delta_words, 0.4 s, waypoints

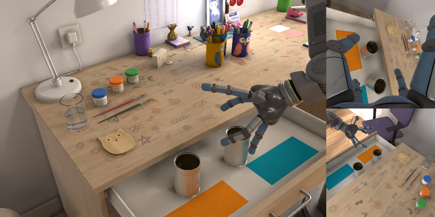R 140 487 647, -81 58 12, 14 0 99, 124, tips 0 -70 147, 114 0 129, 0 70 147, -111 0 132. Camera 625, -2 56 83, 100 3 0

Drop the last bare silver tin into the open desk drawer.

R right 4 up 6 tipaway 0 open 1t500500500i501500499m500500500r496500496
